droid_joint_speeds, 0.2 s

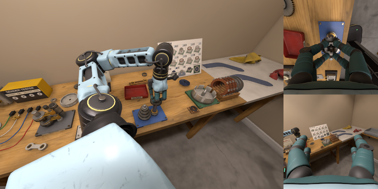R joints 17 58 58 119 -59 86 -92, 335 -338 1349, 67 74 -7, 73 -68 -9, 112, tips 19 -66 131, 19 66 131, -19 66 131, -19 -66 131. L joints 72 89 -56 136 -79 102 -57, 325 310 1034, 0 1 -100, -25 -97 -1, 9, tips 19 13 129, 19 -12 130, -19 -10 129, -19 12 130. Torso joints 693. Base. Head 59 46. Camera 94 69 1395, 36 60 -72, 86 -51 0

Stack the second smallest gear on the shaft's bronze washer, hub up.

[0.00, 0.00, 0.00, 0.00, 0.00, 0.00, 0.00, 0.00, 0.000, 0.000, 0.000, 0.000, 0.000, 0.000, 0.000, 0.000, 0.000, 0.000, 0.000, 0.000, -0.06, 0.00, -0.04, 0.02, -0.08, -0.04, -0.03, 1.00, 0.000, 0.000, 0.000, 0.000, 0.000, 0.000, 0.000, 0.000, 0.000, 0.000, 0.000, 0.000, 0.000, 0.000, 0.000, 0.00, 0.00, 0.00]
